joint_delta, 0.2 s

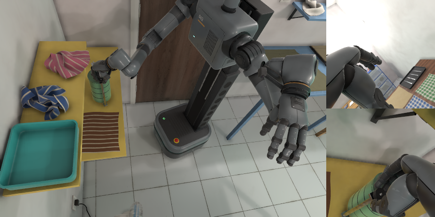R joints 46 8 -37 77 -6 -111 90, 643 -92 233, 3 -4 -100, 58 -81 5, 23, tips 17 26 123, 25 64 125, 6 66 125, -14 43 56. L joints -14 63 61 135 40 -97 39, 357 579 579, 36 35 -86, -61 -61 -50, 96, tips 17 13 122, 29 -106 123, 6 -107 125, -18 -107 121. Torso joints 717. Base. Camera 768 619 1026, -36 -45 -82, -88 45 14

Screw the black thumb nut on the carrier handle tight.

R500500500499500500500511t500497500i501508499m500507499r500499505 B500500500
